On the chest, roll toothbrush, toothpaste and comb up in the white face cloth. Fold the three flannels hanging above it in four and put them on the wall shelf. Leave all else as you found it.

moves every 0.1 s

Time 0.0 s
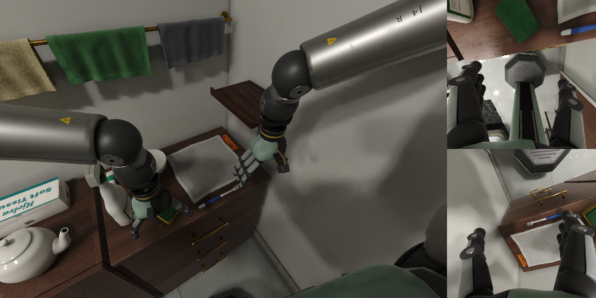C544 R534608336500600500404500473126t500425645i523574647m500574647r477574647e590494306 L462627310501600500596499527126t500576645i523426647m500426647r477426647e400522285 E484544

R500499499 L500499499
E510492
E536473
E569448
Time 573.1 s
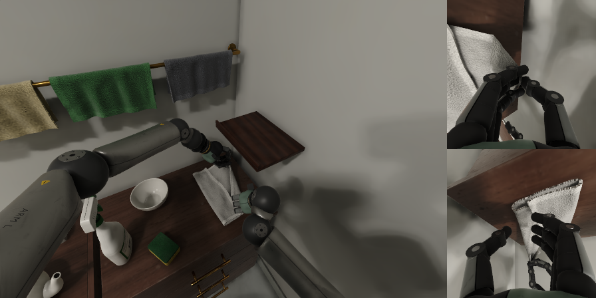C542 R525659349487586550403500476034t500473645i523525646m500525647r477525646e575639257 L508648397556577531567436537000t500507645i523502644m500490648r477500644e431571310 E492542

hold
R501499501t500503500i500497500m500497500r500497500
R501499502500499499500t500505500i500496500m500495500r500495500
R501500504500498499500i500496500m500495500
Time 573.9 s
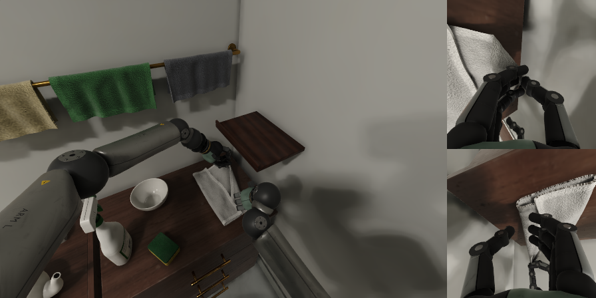C542 R526660353487586550404501473022t500479645i523521646m500519647r477520647e565640253 L508648397556577531567436537000t500507645i523502644m500490648r477500644e431571310 E492542

R500507504500498500500i500500501m500499500
R499508502499498499500t500504499i500499500m500498499r500497499
R499508502t500501500i500498500m500499500r500499500
R499508502m500500501e479499497
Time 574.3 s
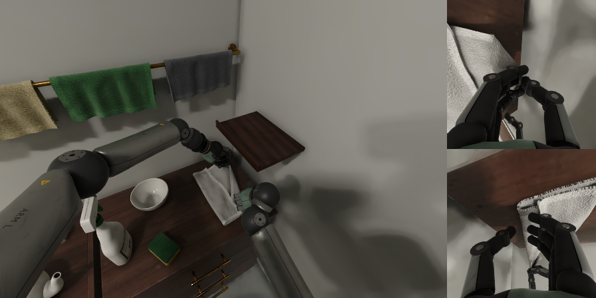C542 R526664355486586549405502470018t500481644i523520647m500517646r477517646e555641250 L508648397556577531567436537000t500507645i523502644m500490648r477500644e431571310 E492542

R499508500500500500500t500499501m500501501e481499497
R499506499r500501500e488498497
R500504499499500499500e492499500
Re495498502
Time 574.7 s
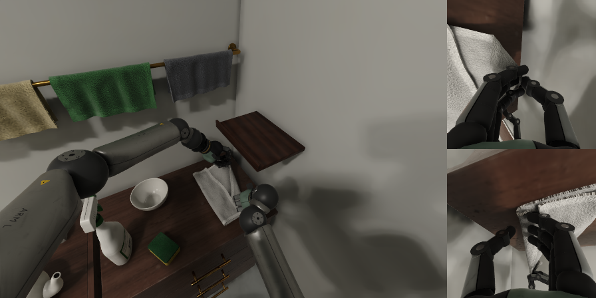C542 R526667355486587548405502470020t500480645i523518646m500518647r477518646e549640248 L508647397556577531567436537000t500507645i523502644m500490648r477500644e431571310 E492542

R500499499500500500500
hold
hold
hold
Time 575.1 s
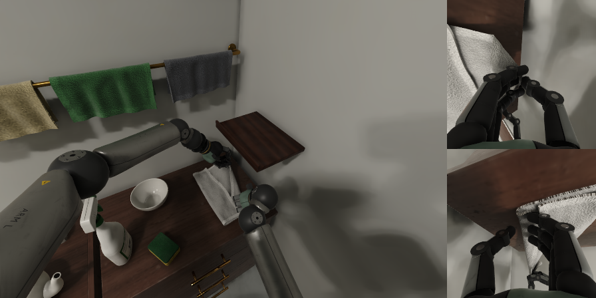C542 R526667355486587548405502469020t500480645i523518646m500518647r477518646e549640248 L508648397556577531567436537000t500507645i523502644m500490648r477500644e432571310 E492542

R500500500499500501500t500502499i500499500m500497499r500499500
R500500500498501501500t500506499i500495500m500494499r500495500
R499499500497501501500t500505500m500494500
R500499500497501502500t500505500i500495500m500495500r500495500
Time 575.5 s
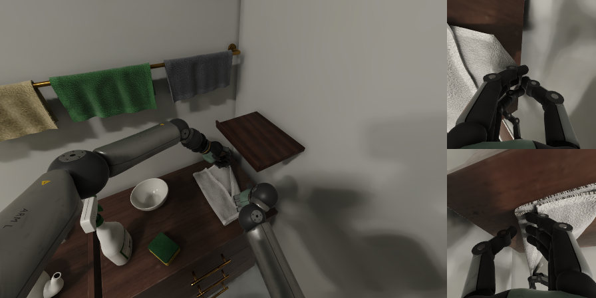C542 R526667355486588546404500470012t500484645i523515647m500514646r477515646e550640250 L508648397556577531567436537000t500507645i523502644m500490648r477500644e432571310 E492542

R499500500497501502500t500504500i500495500m500495500r500495500
R499500499498501501500t500505500i500495500m500495500r500495500
Rt500505500i500495500m500495500r500495500
Rt500504500i500495500m500495500r500495500
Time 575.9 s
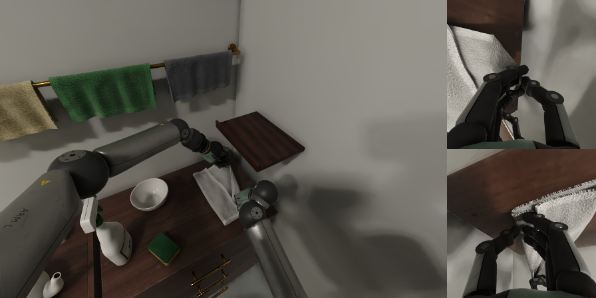C542 R526668355484589543404497472002t500489645i523510647m500508647r477509647e551640252 L508648397556577531567436537000t500507645i523502644m500490648r477500644e432571310 E492542

Rt500505500i500495500m500495500r500495500
Rt500505500i500495500m500495500r500495500
Rt500505500i500494500m500494500r500495500
Rt500506500i500494500m500494499r500495500
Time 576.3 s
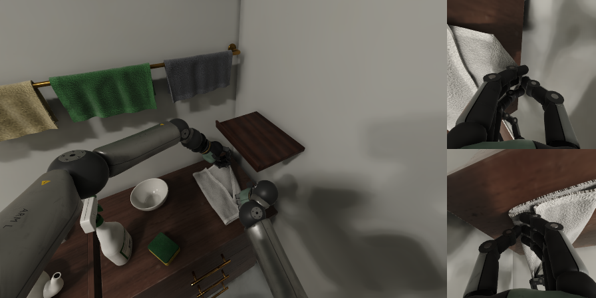C542 R526668355484589543404497472000t500492646i523505647m500506648r477504647e551640252 L508648397556577531567436537000t500507645i523502644m500490648r477500644e432571310 E492542

Rt500505499i500498499m500496498r500498500
Rt500506497i500497498m500493497r500498499
Rt500510495i500496498m500490496r500496498
Rt500511495i500495499m500489496r500496498
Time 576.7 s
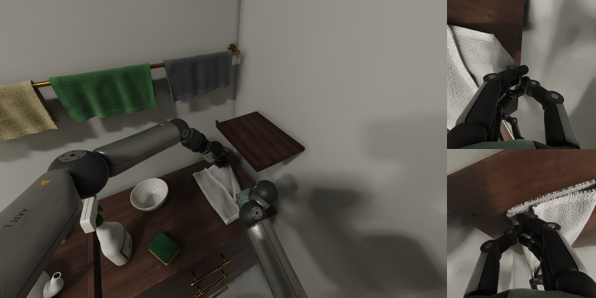C542 R526668355484589543404497472000t500494645i523500646m500507649r477500646e551640252 L508648397556577531567436537000t500507645i523502644m500490648r477500644e431571310 E492542

R500497499t500504497i500503500m500496497r500503500 L499498498
R500494499502501500500t500491499i500515501m500508499r500516501 L499497498
R500490499504502499500t500482500i500518501m500512499r500519501 L498495497
R499488499505502499500t500482500i500517501m500510499r500517501 L498494496500499501500
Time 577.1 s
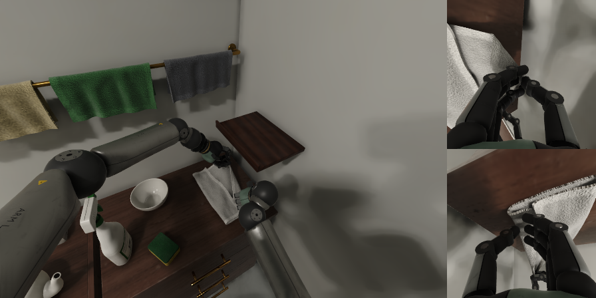C542 R526665355486587547404499473012t500485645i523513646m500515648r477513646e553640252 L507647396556577531567436537000t500507645i523502644m500490648r477500644e430571310 E492542

R499487499506501499500i500513501m500511499r500513501 L497493496
R498487499506501500500i500508500m500507499 L497493496499500501500
R497488500506501500500r500504500 L496493496
R496488502506501500500t500499500 L497492496
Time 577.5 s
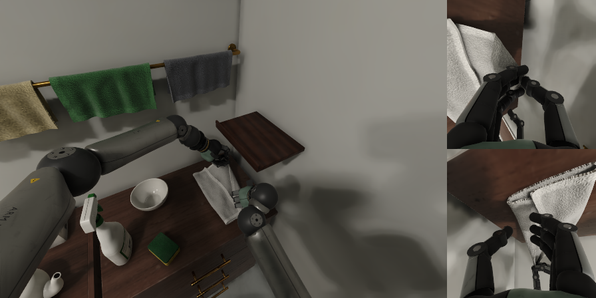C542 R525660356487583555403501475029t500475645i523522647m500522647r477523647e555641250 L506644395555578530568437538000t500507645i523502644m500490648r477500644e428569310 E492542

R495490504506501500500 L497493497500500501500
R494491505506501500500 L498494497
R495493503505500500500 L499495497
R496495502504500500500 L499496498499500500500
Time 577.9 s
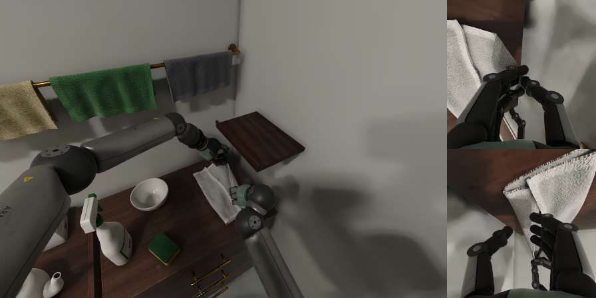C542 R523657358487578561403503476030t500475645i523523646m500523647r477523647e551640248 L505642394554578530569438538000t500507645i523502644m500490648r477500644e427567310 E492542

hold
hold
L500499499
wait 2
R500500501501500499500t500502500i500499500m500498500r500498500
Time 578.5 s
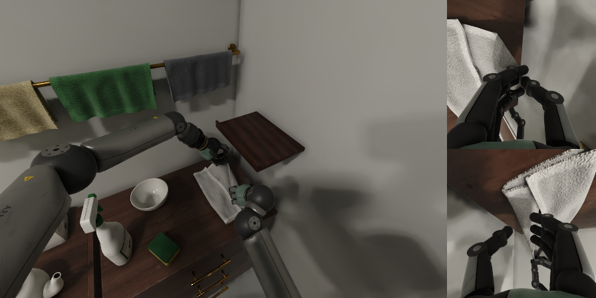C542 R522656359488578562403503476030t500475645i523523646m500523647r477523647e550640247 L505642394554579530569438538000t500507645i523502644m500490648r477500644e427567310 E492542

R500503503502500499500m500499500
R500505505502501499500t500506498i500497499m500497499r500497499
R500507506503501498500t500501500i500500501m500499500r500499500e495500497
R500509507i500499500e498501498
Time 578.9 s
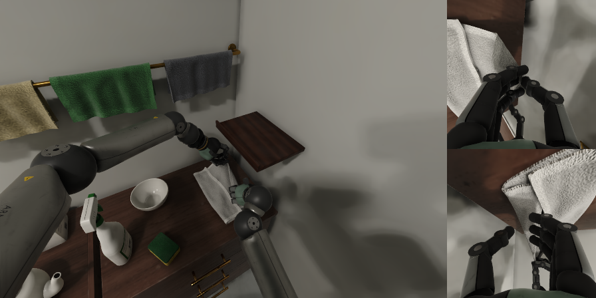C542 R522659361490576565403506477024t500479644i523521646m500521646r477521646e547640245 L505642394554579530569438538000t500507645i523502644m500490648r477500644e427567310 E492542

R500511505e498500499
R499510504
R499510503500500500500
R499507502499500500500
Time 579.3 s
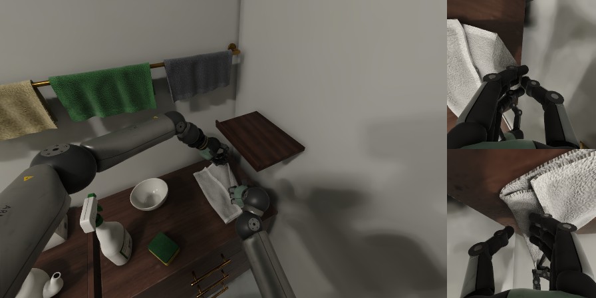C542 R522664364490576565403507477026t500478645i523521646m500521647r477521647e546640243 L505642394554579530569438538000t500507645i523502644m500490648r477500644e427567310 E492542

R500505501e504500505
R500502500
hold
hold
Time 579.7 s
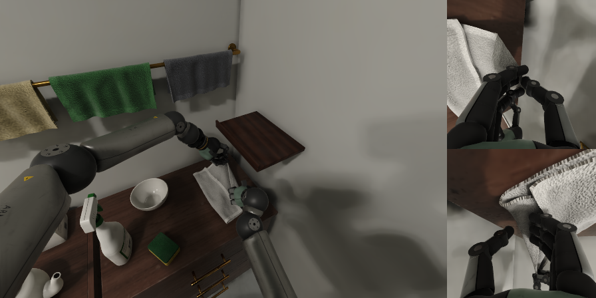C542 R522665364491576564403507478026t500478645i523521646m500521647r477521647e547640244 L505642394554579530569438538000t500507645i523502644m500490648r477500644e427567310 E492542

R500499499
Rt500501500i500499500m500498500r500498500
Rt500505500i500496500m500495500r500495500
Ri500496500
Rt500505500i500496500m500495500r500495500
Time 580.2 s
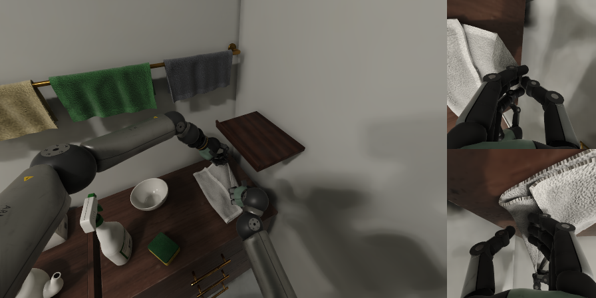C542 R522665364491576564403507478021t500480645i523519646m500518647r477518647e547640244 L505642394554579530569438538000t500507645i523502644m500490648r477500644e427567310 E492542

Rt500505500i500496500m500495500r500495500
Rt500505500i500496500m500495500r500495500
Rt500505500i500496500m500495500r500495500
Rt500505500i500495500m500495500r500495500
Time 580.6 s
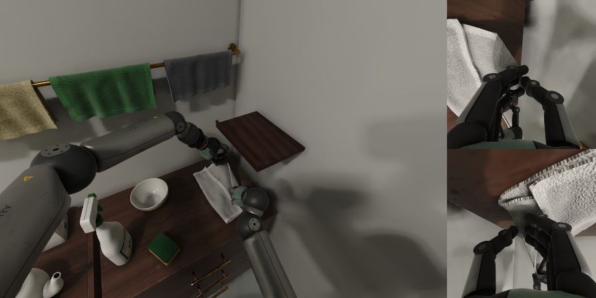C542 R522665364491576564403507478008t500486645i523514646m500512647r477512647e547640244 L505642394554579530569438538000t500507645i523502644m500490648r477500644e427567310 E492542

Rt500505500i500495500m500495500r500495500
Rt500505500i500495500m500495500r500495500
Rt500505500i500495500m500495500r500495500
Rt500505500i500495500m500495500r500495500
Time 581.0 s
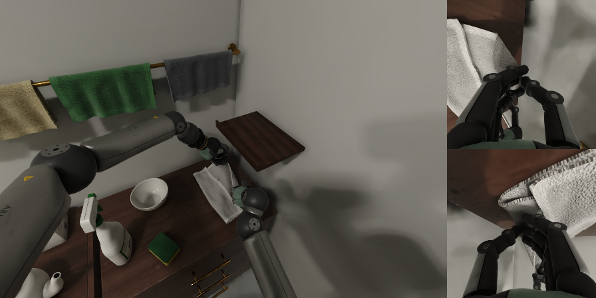C542 R522665364491576564403507478000t500491645i523508647m500507647r477506647e547640244 L505642394554579530569438538000t500507645i523502644m500490648r477500644e427567310 E492542

Rt500505500i500495500m500494500r500494500
Rt500506500i500495500m500493499
Ri500495500
Rt500505498i500498499r500498499
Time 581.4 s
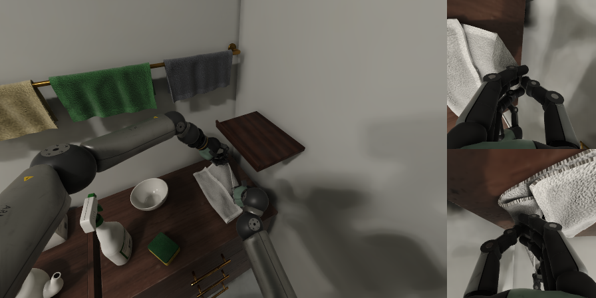C542 R522665364491576564403507478000t500493647i523503647m500506649r477501647e547640244 L505642394554579530569438538000t500507645i523502644m500490648r477500644e427567310 E492542

Rt500509496i500497499m500491497r500496499
Rt500512494i500496498m500489495r500495498
Rt500513494i500496498m500488495
Rr500497498
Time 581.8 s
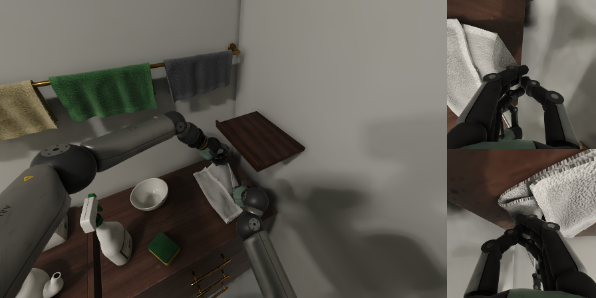C542 R522665364491576564403507478000t500495646i523499645m500507649r477496645e547640244 L505642394554579530569438538000t500507645i523502644m500490648r477500644e427567310 E492542

hold
hold
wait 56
R500494498t500509495i500501500m500488495r500501500
R501489496500500501500t500498498i500510502m500499497r500512503
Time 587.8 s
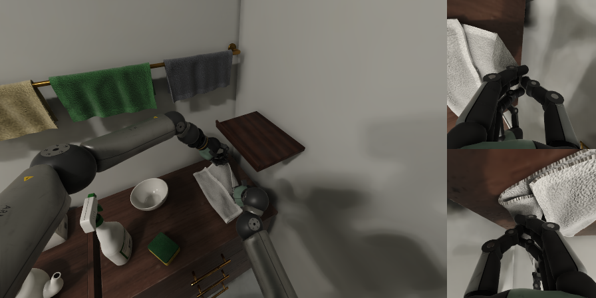C542 R522664364490576564403507478000t500496645i523499644m500508649r477496644e548640244 L505642394554579530569438538000t500507645i523502644m500490648r477500644e427567310 E492542

R501485493499500502500t500482500i500522503m500513499r500520503
R500483491498500502500t500474500i500526502m500518499r500530502
R500484493498499501500t500476500m500516498r500522500 L500499500501500501500
R499488494i500515500m500514499r500518500 L500499502
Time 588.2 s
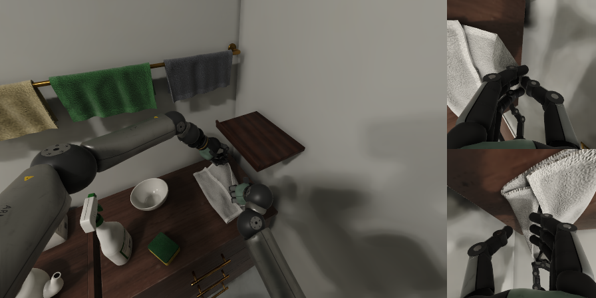C542 R522658361488577562403504476033t500473645i523524647m500523647r477523646e553641247 L505642395554579530569439538000t500507645i523502644m500490648r477500644e427567310 E492542

L501499503501499500500
R500498498m500505500 L501498504501499500500
L500498505502499501500
L499498506502499501500
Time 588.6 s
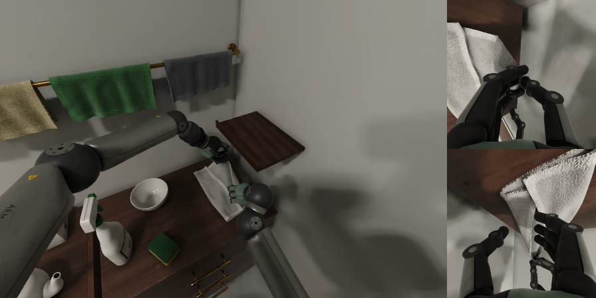C542 R522657360488577562403504476044t500468645i523530647m500530647r477530647e555641249 L505641397553579532569438538000t500507645i523502644m500490648r477500644e429567311 E492542

L498499506501499501500
L499500506501499501500
L499500506502498501500
L499500505
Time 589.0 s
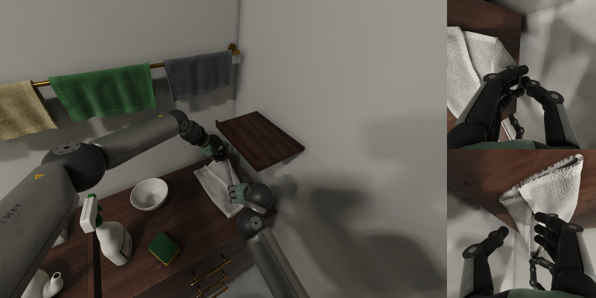C542 R522657360488578562403504476045t500468645i523530647m500530647r477530647e555641249 L504642401551579535569439538000t500507645i523502644m500490648r477500644e431566311 E492542

L499500503501499500500
L499499502
hold
hold
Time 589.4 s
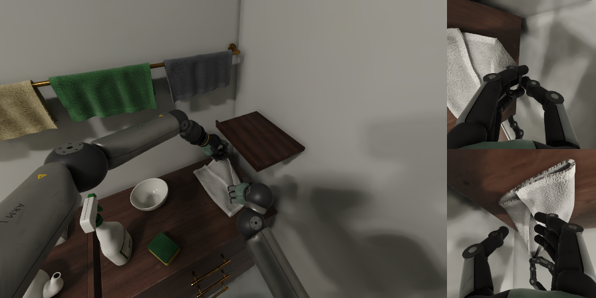C542 R522657360488577562403504476045t500468645i523530647m500530647r477530647e555641249 L504642402551579535569438538000t500507645i523502644m500490648r477500644e432567311 E492542

hold
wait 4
R498500502501501500500i500499500m500499500
R496501506503502500500t500504499i500498499m500498499r500498499
R494503510504504500500t500501500i500498500m500498500r500498500e481498497
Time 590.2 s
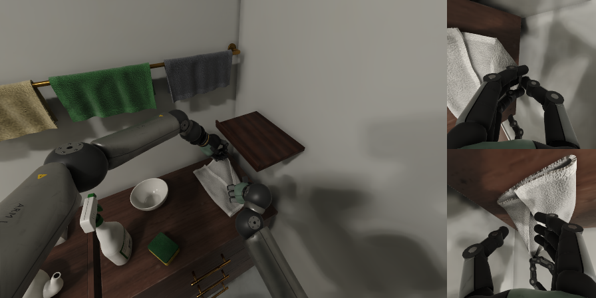C542 R521657362489576564403504478043t500468645i523530647m500529647r477530646e553641249 L504642402551579536569438538000t500507645i523502644m500490648r477500644e432567311 E492542

R493505514505504500500t500501500i500499500m500499500r500499500e480498500
R492506516504503500500t500504500i500497500m500497500r500498500e484498505
R494505517t500501500i500499500m500499500r500499500e488497510
R495504518t500504500i500497500m500498500r500498500e490496512
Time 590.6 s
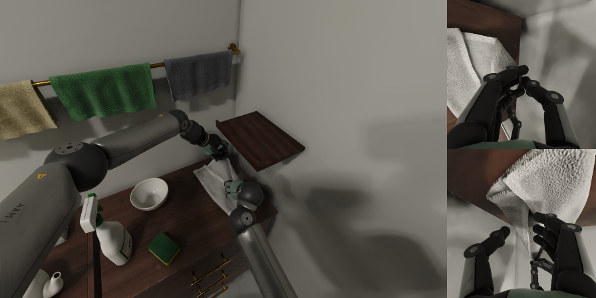C542 R519660368492573568402505483039t500471645i523528647m500527647r477528646e547639250 L504642402551578536569438538000t500507645i523502644m500490648r477500644e432566311 E492542

R497504516t500499500i500501500m500501500r500499500e497498513
R498503513i500501500r500500501e503499513
R500501509i500501500r500501500e504500510
R500500504e501500505
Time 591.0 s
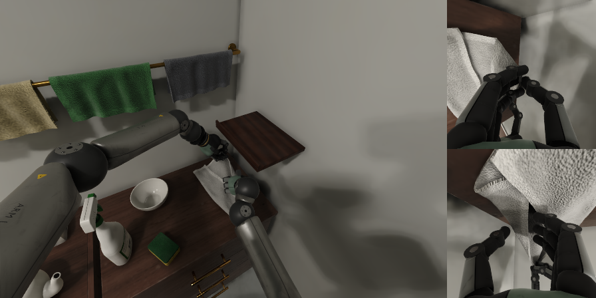C542 R517662376492573568402505483040t500471645i523528647m500528647r477528647e547639255 L504642402551579536569438538000t500507645i523502644m500490648r477500644e432567311 E492542

R500499500
hold
hold
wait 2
R501500500
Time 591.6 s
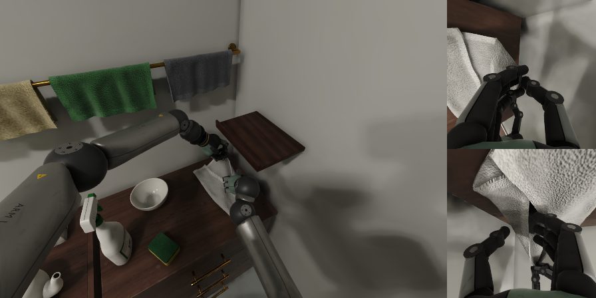C542 R517662376492573568402505483040t500470645i523528647m500528647r477528646e547639255 L504642402551579536569438538000t500507645i523502644m500490648r477500644e432567311 E492542

R502502501
R504503501
R505504502
R506504502
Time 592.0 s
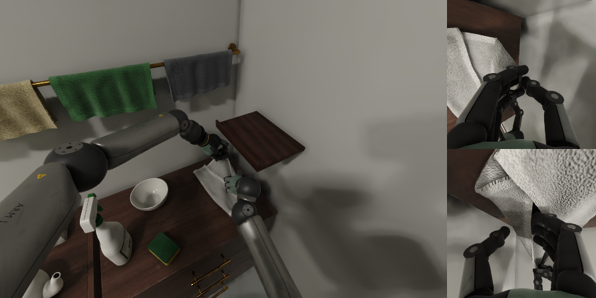C542 R519663377492573568402505483040t500470645i523528647m500528647r477528646e547639255 L504642402551579536569438538000t500507645i523502644m500490648r477500644e432567311 E492542

R507503502
R508502501
R508501500
R509501498
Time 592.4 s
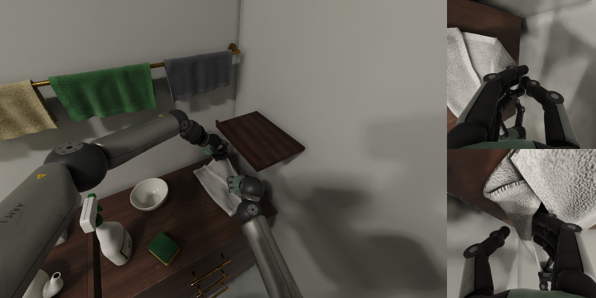C542 R522665378492573568402505483040t500470645i523528647m500528647r477528646e547639254 L504642402551579536569438538000t500507645i523502644m500490648r477500644e432567311 E492542

R507500495
R506500493499500500500
R505500492
R504499494
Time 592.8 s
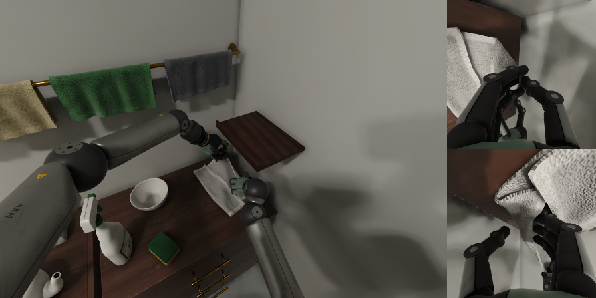C542 R525665376492574567402505483040t500470645i523528647m500528647r477528646e548640251 L504642402551579536569438538000t500507645i523502644m500490648r477500644e432567311 E492542

R503499495
hold
hold
hold
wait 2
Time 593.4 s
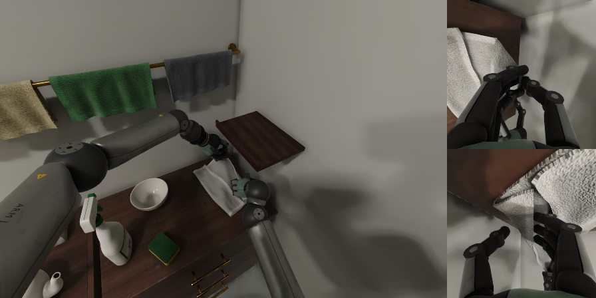C542 R526665375492574567402505483040t500470645i523528647m500528647r477528646e548640250 L504642402551579536569438538000t500507645i523502644m500490648r477500644e432567311 E492542

R500499499498500500500
R500499499497500500500
R499500499496500500500
R499501499495501501500
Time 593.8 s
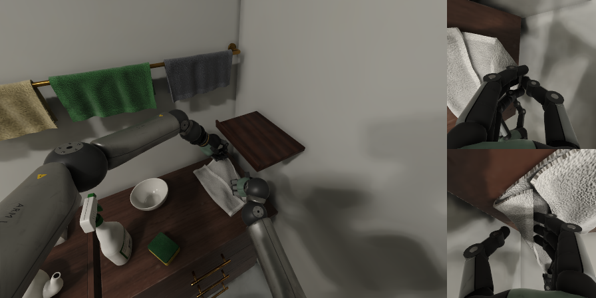C542 R526665375492576565402505482040t500470645i523528647m500528647r477528646e549640253 L504642402551579536569438538000t500507645i523502644m500490648r477500644e432567311 E492542

R499502499494501501500
R500502499494500501500
R502500499495500501500
R504500498495500500500
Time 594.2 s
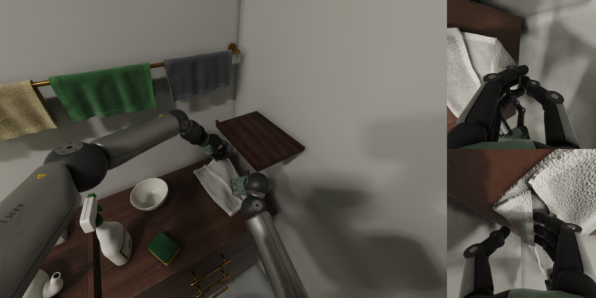C542 R526667374491581557401501483040t500470645i523528647m500528647r477528646e549639257 L504642402551579536569438538000t500507645i523502644m500490648r477500644e432567311 E492542

R506500499
R507499500
hold
R501499499
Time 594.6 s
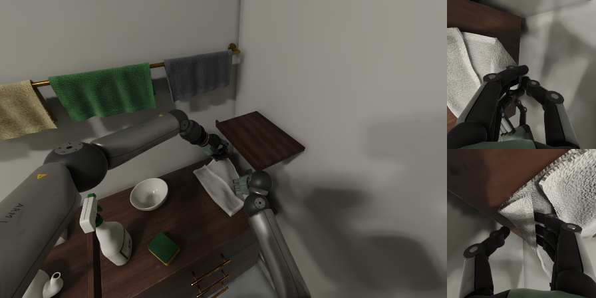C542 R528667374491583555402501483040t500470645i523528647m500528647r477528646e550639258 L504642402551579536569438538000t500507645i523502644m500490648r477500644e432567311 E492542

hold
hold
R499499499t500503500i500497500m500497500r500497500
Rt500504500i500495500m500495500r500495500
R498499499t500504500i500495500
